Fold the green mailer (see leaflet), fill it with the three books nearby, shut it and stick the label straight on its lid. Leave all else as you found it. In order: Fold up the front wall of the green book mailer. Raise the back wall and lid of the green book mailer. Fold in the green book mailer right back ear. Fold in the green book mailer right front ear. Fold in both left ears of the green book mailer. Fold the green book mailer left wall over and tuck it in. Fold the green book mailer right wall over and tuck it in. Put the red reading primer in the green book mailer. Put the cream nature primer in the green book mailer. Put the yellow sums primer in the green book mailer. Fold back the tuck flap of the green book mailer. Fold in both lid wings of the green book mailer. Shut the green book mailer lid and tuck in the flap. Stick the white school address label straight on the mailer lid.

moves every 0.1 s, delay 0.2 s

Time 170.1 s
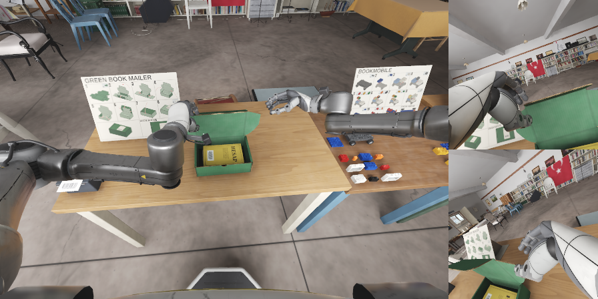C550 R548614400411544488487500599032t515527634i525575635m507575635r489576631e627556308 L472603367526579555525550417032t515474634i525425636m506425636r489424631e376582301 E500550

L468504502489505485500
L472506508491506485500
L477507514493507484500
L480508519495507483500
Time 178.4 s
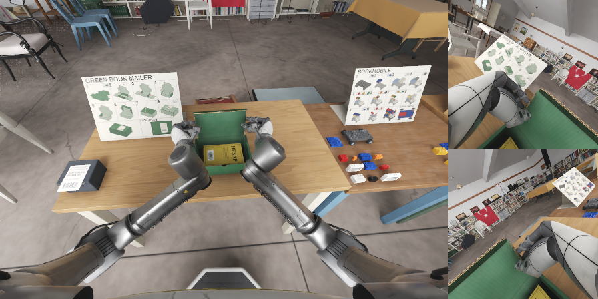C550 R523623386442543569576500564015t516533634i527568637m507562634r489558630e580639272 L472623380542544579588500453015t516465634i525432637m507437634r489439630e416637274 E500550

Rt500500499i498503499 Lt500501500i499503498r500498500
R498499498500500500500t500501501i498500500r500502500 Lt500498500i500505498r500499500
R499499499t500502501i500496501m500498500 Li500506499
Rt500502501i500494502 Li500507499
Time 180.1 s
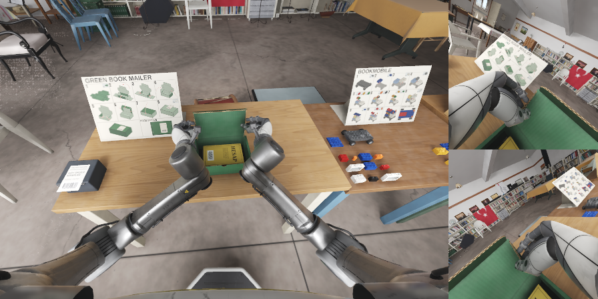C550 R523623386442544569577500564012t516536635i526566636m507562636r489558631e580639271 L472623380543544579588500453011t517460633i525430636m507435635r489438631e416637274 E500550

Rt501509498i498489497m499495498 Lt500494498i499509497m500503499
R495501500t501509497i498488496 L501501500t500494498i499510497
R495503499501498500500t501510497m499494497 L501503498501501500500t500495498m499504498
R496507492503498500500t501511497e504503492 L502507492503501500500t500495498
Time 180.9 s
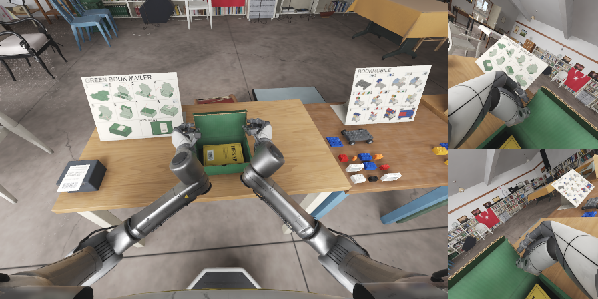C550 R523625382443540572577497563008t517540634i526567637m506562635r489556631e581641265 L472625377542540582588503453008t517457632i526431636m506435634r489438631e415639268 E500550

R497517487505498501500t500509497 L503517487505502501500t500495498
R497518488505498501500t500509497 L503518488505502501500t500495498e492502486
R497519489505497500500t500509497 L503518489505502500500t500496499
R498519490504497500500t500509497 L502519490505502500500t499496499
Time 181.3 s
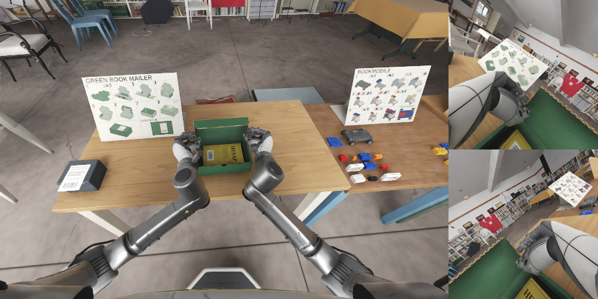C550 R524631376442533575577492563008t517541634i526567637m506562635r489556631e580644254 L472631371541534585588508454007t518457632i525431635m507435635r489438631e413641261 E500550

R499519491505497500500t499509497e503502483 L501519490505503501500t500495499
R501519491505496500500t499509497 L499520491505504501500t500495498
R501518493504495500500t499509497m500497499 L499518493504504501500t500495498
R500511497t499509497i498488496 L499511496t499495498
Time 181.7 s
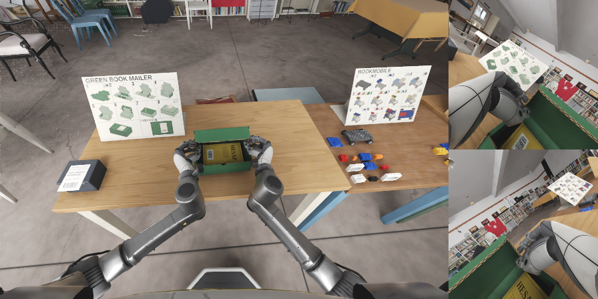C550 R525638372441527576576487564007t517541634i526566636m506561635r489556631e581645246 L473638366543527586587513453007t518457632i525432635m507436635r489438631e410641255 E500550

Rt499509497 L500504499500502500500t499495498
R498501500t499509497 L501501500t499495498
Rt499509497 Lt499495499
Rt499509497 Lt499495499i500505499
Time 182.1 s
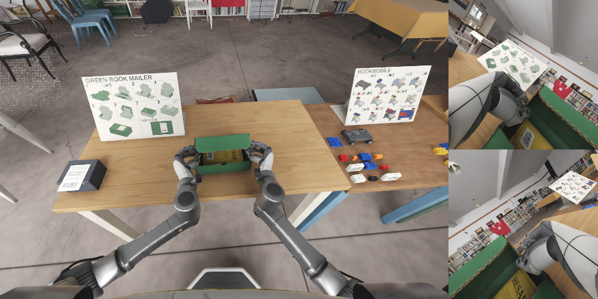C550 R526641371439525575574486565006t517541634i526565636m506561635r489556631e581645244 L472641365545525586586515451007t517457632i524433635m507436634r489438631e408641253 E500550

Rt499506498i498493498m500498499 Lt500491497i500507498
Rt500501500i500498500m500499500 Lt500489496i499508498m499503499
Rt500499500i500501500m500501500 Lt500489496i499509497
Rr500501500 Lt500490496
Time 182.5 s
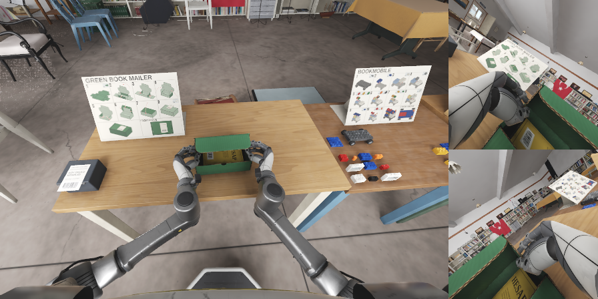C550 R526641371439525575574486565007t517540634i525565636m506561635r489556631e582645244 L472641365545525586586514451006t518456632i525433635m507436635r489438631e408641253 E500550

Rt500499500i500501500m500502500r500502500 Lt500491496
Ri500501500 Lt499491496
Rt499496500i500504500m500504500r500504500 Lt499491496
Rt499492500i499507499m500508500r500509500 Lt499491497m500504499
Rt498489500i499510499m500511500r500515500 Lt499491497
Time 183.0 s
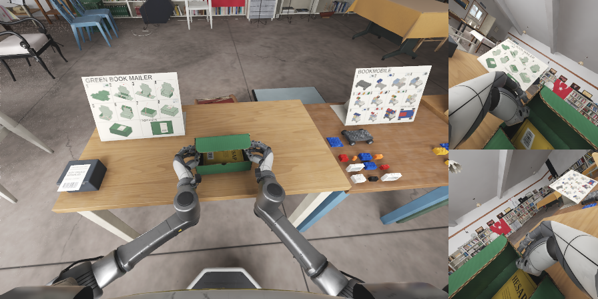C550 R525642371438525574574486566012t517538634i526568636m506564635r489559631e582645244 L472641365545525586586514451005t518456632i525433635m506436634r489438631e408641253 E500550

Rt498488500i499512498m500512500r500518500 Lt499491497
Rt498488500i499512499m500511500r500512500 Lt499491497
Rt498488500i500509500m500511500r500512500 Lt499491496
Rt498488500i500508501m500511500r500512500 Lt499491496
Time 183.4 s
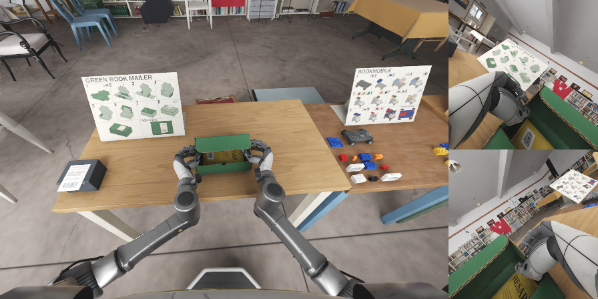C550 R525642371438525574574486566035t515526634i525580635m506576635r489575631e582645244 L472641365545525586586514451005t518456632i525433635m506436635r489438631e408641253 E500550

Rt498489500i500508501m500511500r500513500 Lt499491496
Rt498489500i500509500m500511500r500512500 Lt499491497
Rt499492500m500508500r500509500 Lt499491497
Rm500505500 Lt499491497
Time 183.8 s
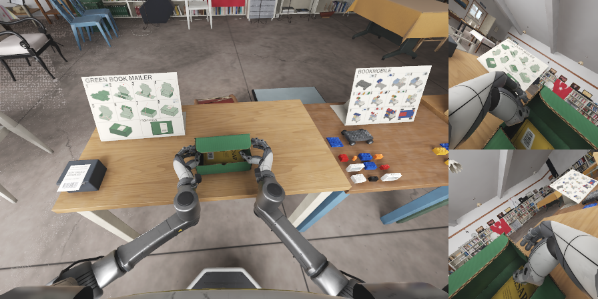C550 R525642370438525574574486566062t512512634i525591636m506590635r489590631e582645244 L472641365545525586586514451005t518456632i525433635m506436635r489438631e408641253 E500550

Lt498491496
R502499498 Lt498491496
R507498493 Lt498491496
R512496489 Lt498491497
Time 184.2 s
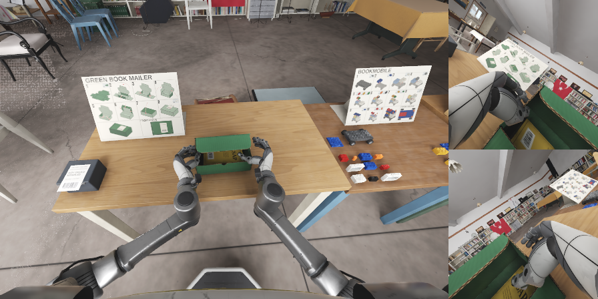C550 R525642370438525574574486566074t511506634i525596635m507596635r489597631e582645244 L472641365545525586586514451005t518456632i525433635m506436635r489438631e408641253 E500550

R514495488501500500500 Lt498491497
R515494490 Lt498491497
R515494491e515495493 Lt498491496
R514491493499499499500 Lt498491496
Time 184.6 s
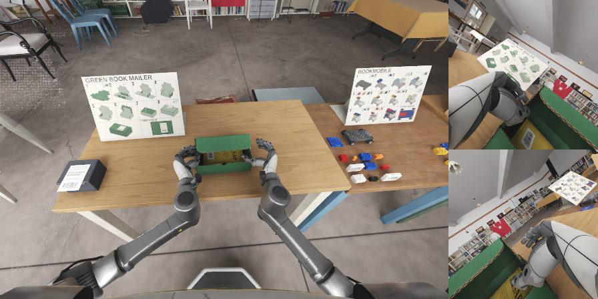C550 R531640366438525574574485566074t511506634i525596635m507596635r489597631e586644239 L472641365545525586586514451005t518456632i525433635m506436635r489438631e408641253 E500550

R511488498494498494500 Lt498491496
R508486502490497489500 Lt498491497
R505486504488495487500 Lt498491497
R505487505487495486500 Lt498491497
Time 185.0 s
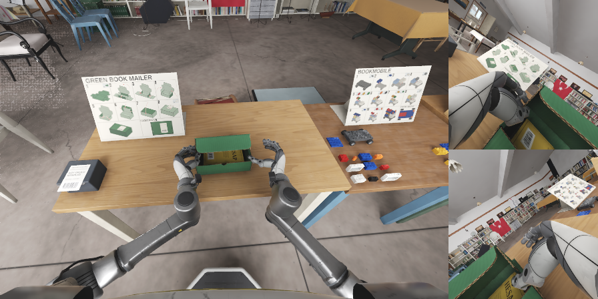C550 R535637365438532572571485568074t511506634i525596635m506596635r489597631e598640243 L472642365545525586586514451005t518456632i525433635m506436635r489438631e408641253 E500550

R505486504487495486500 Lt498491496
R505486504487496486500 Lt497491496m500504498
R504485504487496487500e523473544 Lt497491496
R503485505487495486500 Lt497491497i499508498
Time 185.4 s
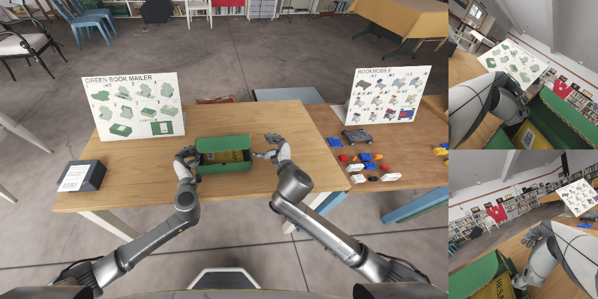C550 R538632366444559557563485577074t511506634i525596635m506596635r489597631e610631259 L472642365545525586586514451005t518456632i525433635m506436635r489438631e408641253 E500550

R501483504489494485500 Lt497491497
R497481503493493485500 Lt497491497
R492479502498491485500 Lt497490496i499509497m500505498r500501500
R487479501501490485500 Lt497490496
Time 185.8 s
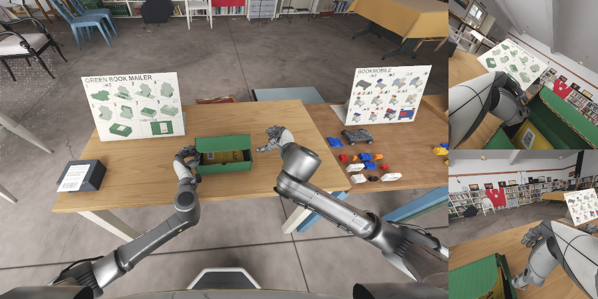C550 R539627368452576544554486583074t511506634i525596635m506596635r489597631e616620276 L472642364545525586586514451005t518456632i525433635m506436634r489438631e408641253 E500550

R484478501502489485500e500479531 Lt497490496
R482479501503489485500e498479530 Lt497490496
R478481499504489486500e492483529 Lt497490496
R471485497505490486500e484489529 Lt497490496
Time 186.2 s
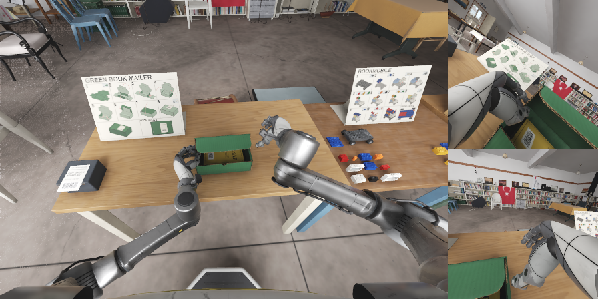C550 R534618368464585539537474589074t511506634i525596635m506596635r489597631e616611289 L472642364545525586586514451005t518456632i525433635m506436634r489439631e408641253 E500550

R461491495506490486500e475495529 Lt497490496
R454495494507490486500e467498529 Lt497490496
R450497493507490486500e463498529 Lt497490496
R452499494507490487500e464497526 Lt497490496
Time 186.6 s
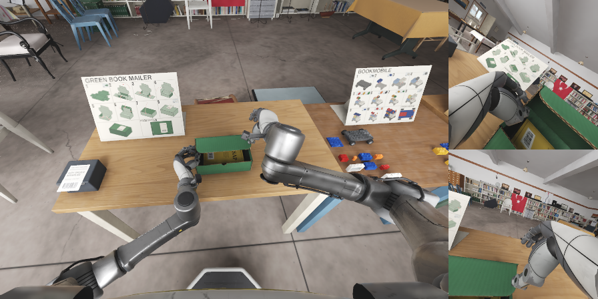C550 R520614367477588542516461591074t511506634i525596635m506596635r489597631e606608301 L472642364545525586586514451005t518456632i525433635m506436634r489439631e408641253 E500550

R458504495506491489500e469499520 Lt496490496
R468511497504493492500e477501512 Lt496490496
R484516500502496496500e489503502 Lt496490496i499509498
R496517502e499505496 Lt496490496
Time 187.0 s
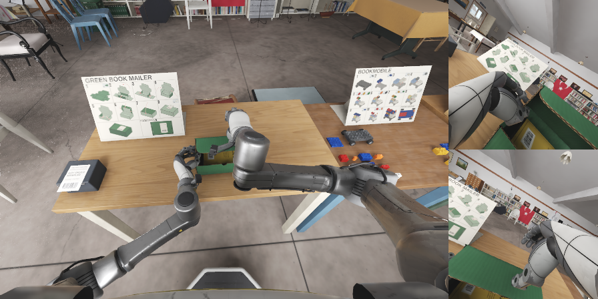C550 R500615366488587548495451587074t511506634i525596635m506596635r489597631e592608310 L472641364545525586586514451005t518456632i525433635m506436634r489439631e409641253 E500550

R501511501e502504496 Lt496490496m500504499
Lt496490496
Rt500499500 Lt496490496
Lt496490496
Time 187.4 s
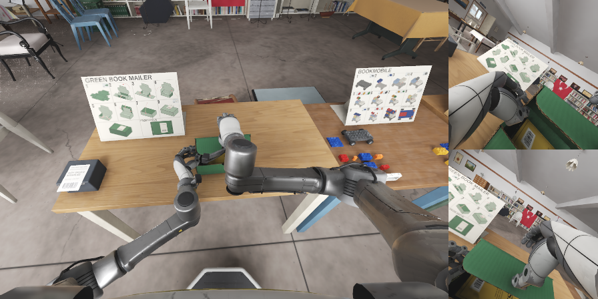C550 R499620366488587549493450587074t511506634i525596635m506596635r489597631e592609309 L472642364545525586586514451005t518456632i525434635m506437634r489439631e408641253 E500550

Lt496490496
Lt496490496
R501499499 Lt496490496
Rt500498499 Lt496490496
Lt496490496
Lt496490496
Rt500499500 Lt496490496
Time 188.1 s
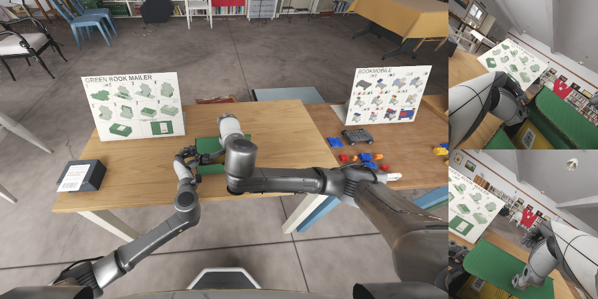C550 R499620366488587549493450587074t511505634i525596635m506596635r489597631e592609309 L472642364545525586586514451004t518456632i525434635m506437635r489439631e409641253 E500550

Lt496491497i499508498
Lt498496499i499503499m500501500
Lt500501500i500499500m500499500
Rt500500501 Lr500499500
Li500499500m500499500
Lt500501500m500499500r500498500
Lt500502500i500498500m500497500r500497500
Lt499508500i500494500m500494500r500493500
Rt500501500 Lt498513501i500490499m500490500r500490500
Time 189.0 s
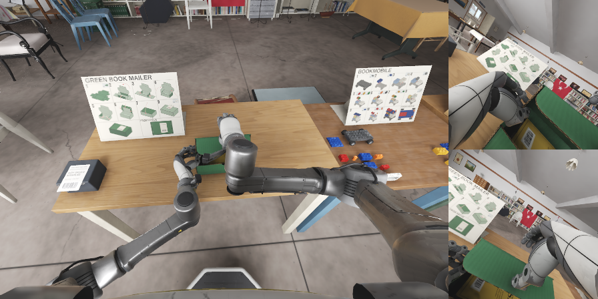C550 R499620366488587549493451587075t511505634i525596635m506596635r489597631e592609309 L472642364545525586586514450009t517458632i525431636m506435635r488437631e408641253 E500550

Lt497516502i500489500m500488501r500489500
Lt497516502i500490500m500488501r500488500
Lt498512501m500491501r500488500
Rt500500499 Lm500495500
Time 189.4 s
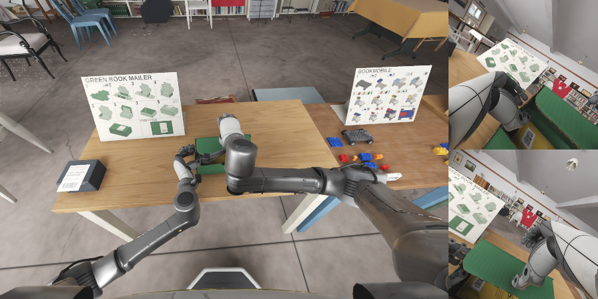C550 R499620366488587549493451587075t511505634i525596635m506596635r489597631e592609309 L473642364545525585586514450034t515472634i525421635m506423635r488426631e408641253 E500550

hold
hold
hold
hold
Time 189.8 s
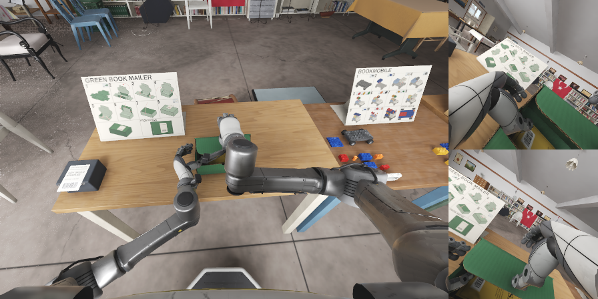C550 R499620366488587549493451587075t511505633i525596635m506596635r489597631e592609309 L472642364545525585586514450049t513481634i525416635m506417635r488416631e408641253 E500550

L497498495
L493496489e491497494
L489495486e488496491
Rt500501501 L488494486e487496490
L488494487
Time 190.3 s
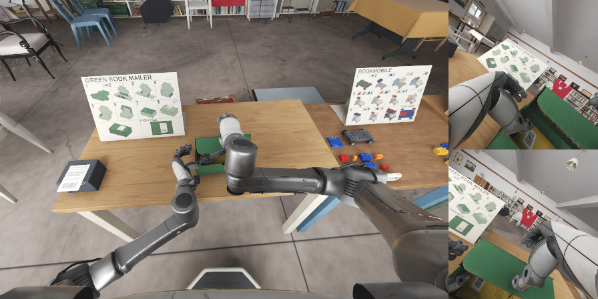C550 R499620366488587549493450587075t511505633i525596635m506596635r489597631e592609308 L470641361545525585586514450049t513481634i525416635m506417635r488416631e405640250 E500550

L488493488
L488494494496503502500
L489495504491508505500
L490495510488511507500e471481519
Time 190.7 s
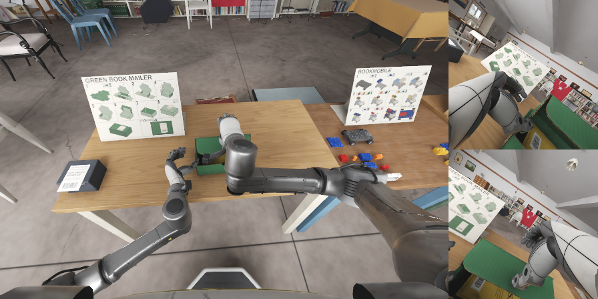C550 R499620366488587549493451587074t511506634i525596635m506596635r489597631e592609309 L464638357546528584585514449049t513481634i525416635m506417635r488416631e399638246 E500550

Rt500499500 L491495511486511508500e469477525
L491495511486511508500e469474527
L490495511486511508500e469470529
L490495511486511508500
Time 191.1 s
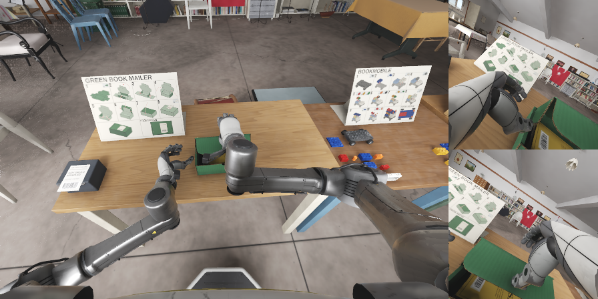C550 R499620366488587549493451587074t511506634i525596635m506596635r489597631e592609309 L461638360554546571575512435049t513482634i525416635m506417635r488416631e386628254 E500550

Rt500499499 L491494511486511509500
L491494511486512509500
L491495512486512508500
L493496514486512508500
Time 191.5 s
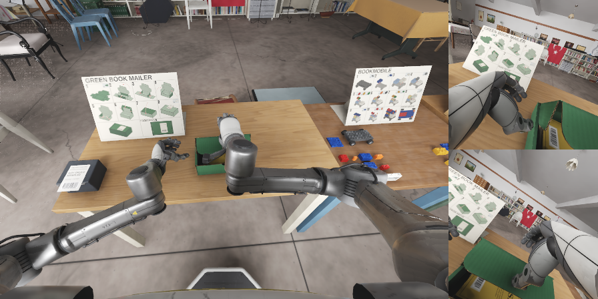C550 R499620366488587549493450587074t511506634i525596635m506596635r489597631e592609308 L457637365558565550562505422049t513482634i525416635m506417635r488416631e374614267 E500550

L495497516487513509500
L498498521490514509500e493459537
L502499525492515509500
L504499529494516508500
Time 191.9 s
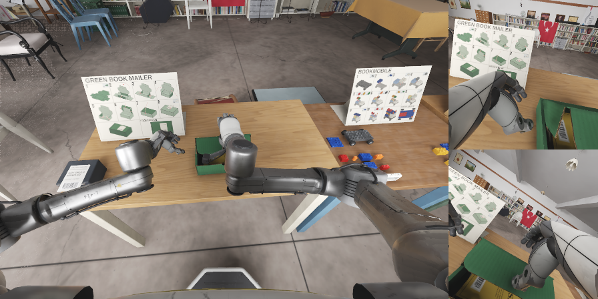C550 R499620366488587549493450587075t511505633i525596635m506596635r489597631e592609308 L455637372556580522544495410049t513482634i525416635m506417635r488416631e369597281 E500550

Rt500500501 L506500530494517508500
L506500529495517508500
L507500530495517509500
L507501530495517509500
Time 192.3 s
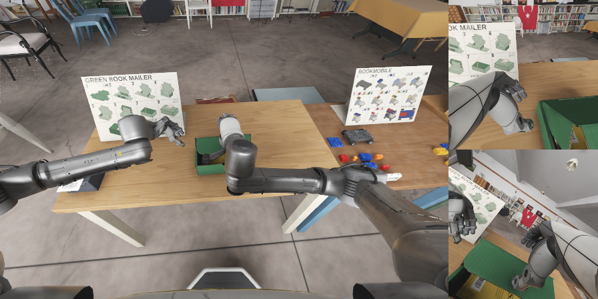C550 R499620366488587549493450587075t511505634i525596635m506596635r489597631e592609308 L456638382550587504524491403049t513482634i525416635m506417635r488416631e372584296 E500550

L507501530495516508500
L511502530495516508500e533476538
L518504532496516508500
L530506529498511506500
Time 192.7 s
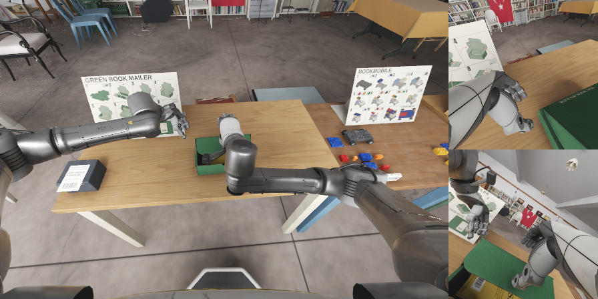C550 R499620366488587549493450587074t511505634i525596635m506596635r489597631e592609308 L459640396536592483497483401049t513482634i525416635m506417635r488416631e383573311 E500550

L542510524499505503500
L548514518
L549516515501500501500
Rt500500499 L544516509e546511515
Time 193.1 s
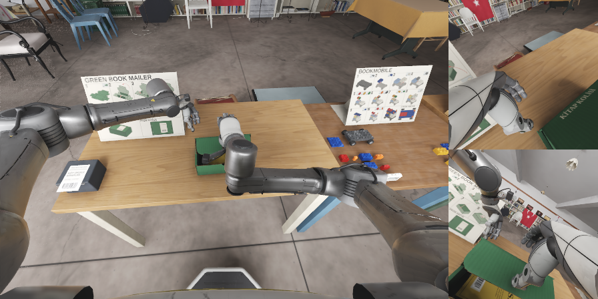C550 R499620366488587549493451587075t511505634i525596635m506596635r489597631e592609308 L474644407530593476487479403049t513482634i525416635m506417635r488416631e403573324 E500550

L538516504e539511509
L533515500e534514506
L531515498e532514504
L522511498
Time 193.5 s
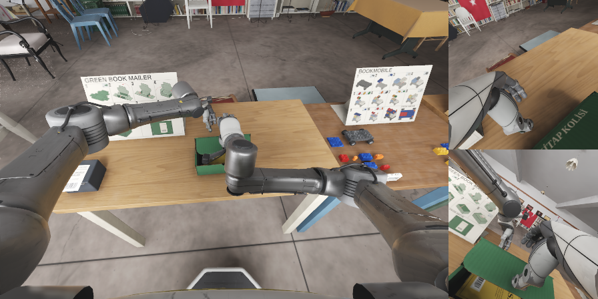C550 R499620366488587549493450587074t511506633i525596635m506596635r489597631e592609308 L489651410529593477487480403049t513482634i525416635m506417635r488416631e419578328 E500550

L510504499
hold
hold
R502500499502501500500t500502501i500498500m500499500r500499500 L501500493
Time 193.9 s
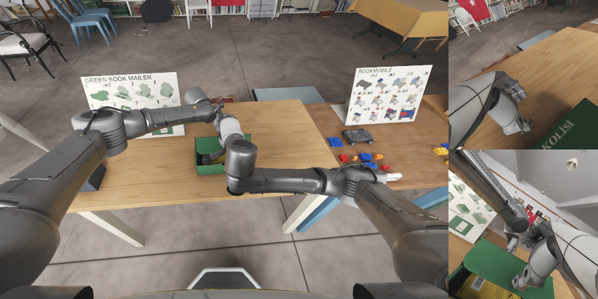C550 R499620366488587549493451587074t511506633i525596635m506596635r489597631e592609308 L496654410529593477488480403049t513482634i525416635m506417635r488416631e424580328 E500550

R504501498503501500500t501506501i500494500m500496500r500496500 L504501488
R503504498503501500500t501509500i500491500m500492500r500493500 L505502486500501500500
R501507499504500500500t502511500i500490500m500490500r500490500 L505502488
R500514500503500500500t502511500m500489500r500489500 L503501492
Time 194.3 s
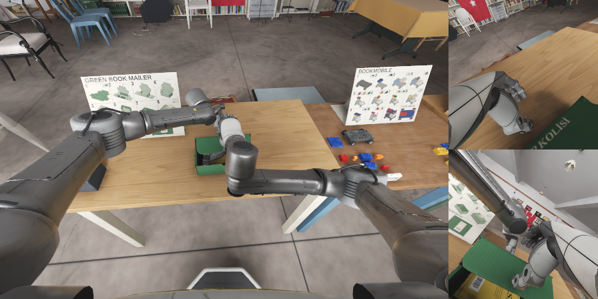C550 R500620366489585551494448585068t512508634i525592635m506594635r489595631e593610307 L498655408529593478488480403049t513482634i525416635m506417635r488416631e422581328 E500550

R501521500i500495500m500495500r500495500
R500524502498500500500t500503500i500495500m500495500r500495500e502504495
R500524504494500500500t500497500i500500501m500499500r500497500e501501499 Lt500502500
R500517506492499500500t500503500i500498500m500498500
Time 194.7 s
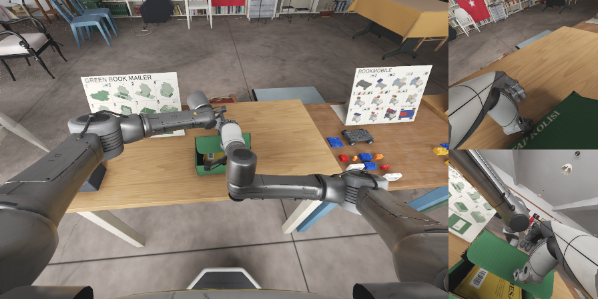C550 R500627366489584553495446584047t514520634i525583635m506583635r489584631e593613304 L499655405529593477487480403048t513480634i525416635m506417635r488416631e422582327 E500550

R500511506492499499500t500506500i500498500m500498500r500496500 Lt500503500
R500507504492499499500t500506499
R500506501493500499500t500504499r500499500 Lt499504500
R501507498498500500500t500504499r500499500
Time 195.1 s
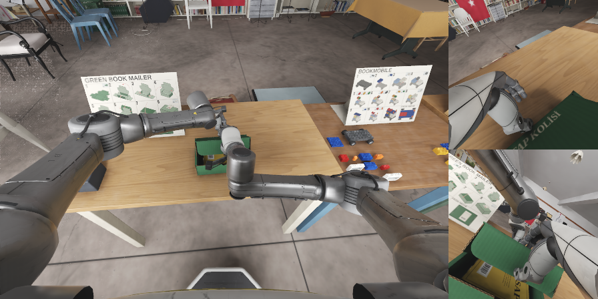C550 R500634368489590541493458590044t514521634i525581635m506581635r489580631e593612305 L499655405529593477487480403048t514480634i525416635m506417635r488416631e422582327 E500550

R501510496503500500500t500508499i500497499m500496499
R502513494506501501500t500508500i500497500 Lt499504500
R502514493508501501500m500497500
R501513493508500501500t501509499e502508490 Lt499505500
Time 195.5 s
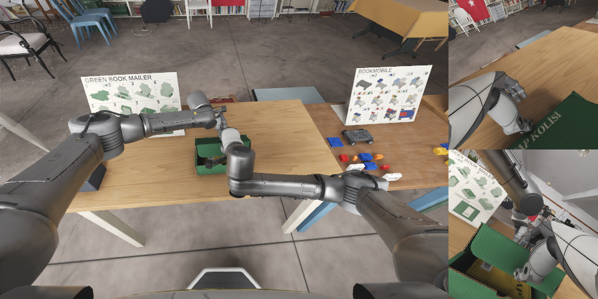C550 R500637367489590542493457590045t513519634i525580635m507581635r489580631e593614303 L499655405529593477487480403048t513481634i525416635m506417635r488416631e422582327 E500550

R501512493507500501500t501508499
R501510494505501500500t500507499
R500508494t500507499 Lt499505500
R495504495494500498500t500505499
